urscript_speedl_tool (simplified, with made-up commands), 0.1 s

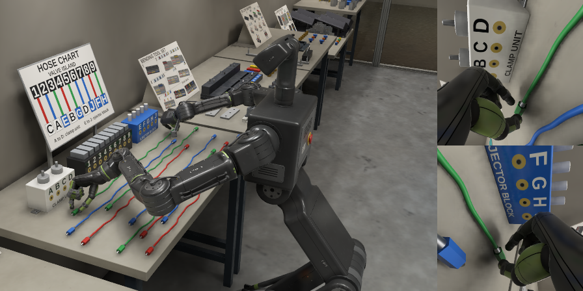R -163 929 2125, 19 74 65, -93 -8 37, 7, tips 16 32 123, 16 63 125, 6 43 73, -10 41 65, -21 39 59. L -427 929 1440, -29 74 -61, 93 8 -35, 7, tips 15 -31 124, 16 -63 124, 6 -43 73, -10 -40 65, -21 -39 59. Base. Camera 1804, 2 43 90, 100 -5 0

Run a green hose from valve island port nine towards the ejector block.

right: speedl(in_tool([0.029, -0.004, 0.033, 0.00, 0.00, 0.00]), a=5)
right: rq_move(247)
right: set_thumb([-0.019, -0.150, 0.044])
right: set_index([-0.021, 0.135, 0.045])
right: set_middle([0.000, -0.001, 0.051])
right: set_ring([0.000, 0.000, 0.043])
right: set_little([-0.007, -0.001, 0.043])
left: speedl(in_tool([0.029, 0.007, 0.028, 0.00, 0.00, 0.00]), a=5)
left: rq_move(224)
left: set_thumb([0.009, 0.005, -0.001])
left: set_index([0.000, 0.000, 0.000])
left: set_middle([0.000, 0.000, 0.000])
left: set_ring([0.000, 0.000, 0.000])
left: set_little([0.000, 0.000, 0.000])
set_base([0.000, 0.000, 0.00])
